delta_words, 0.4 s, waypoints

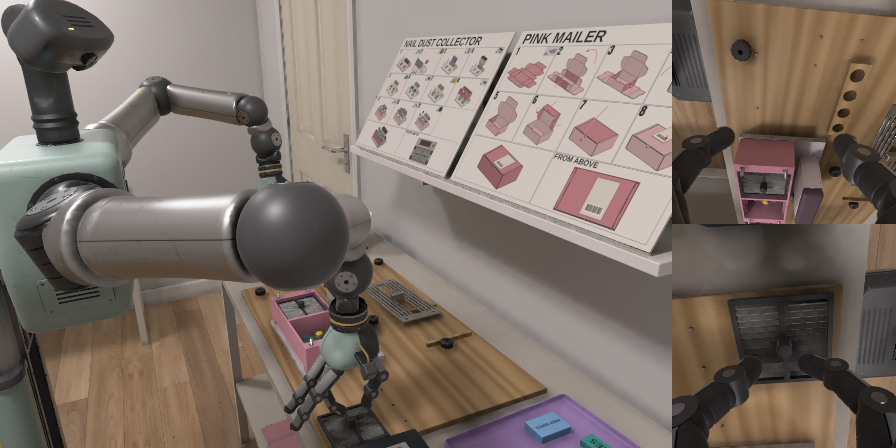R 3 548 706, 0 100 1, -93 0 -37, 26, tips 0 -26 145, 23 102 129, 0 18 146, -23 98 133. L -159 442 1227, 9 97 -22, 93 0 38, 74, tips 0 47 145, 23 -100 132, 0 -45 146, -23 -100 131. Base. Camera 614, -1 32 95, 100 4 0

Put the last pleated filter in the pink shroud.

R down 5 away 1 tipaway 0 close 1t500503500i500501500m500503501r500504497 L right 0 tipaway 0 open 1t500500500i500497497m500500500r500498498
